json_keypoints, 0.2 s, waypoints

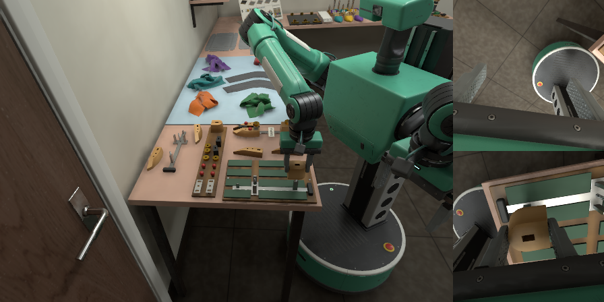R 442 112 930, 0 0 -100, 89 -46 0, 51. L 398 400 1058, 0 0 -100, 0 -100 0, 110. Base. Camera 828 599 1492, -25 -74 -63, -93 37 -7
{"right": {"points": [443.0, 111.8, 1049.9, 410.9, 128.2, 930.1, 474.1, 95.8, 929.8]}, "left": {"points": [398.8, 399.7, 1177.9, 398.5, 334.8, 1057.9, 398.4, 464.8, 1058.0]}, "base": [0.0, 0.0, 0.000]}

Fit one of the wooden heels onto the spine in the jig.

{"right": {"points": [442.0, 112.5, 1048.1, 414.0, 127.0, 928.2, 468.9, 98.9, 927.9]}, "left": {"points": [398.7, 399.2, 1178.0, 398.6, 334.4, 1057.9, 398.4, 464.4, 1058.1]}, "base": [0.2, -0.1, 0.000]}
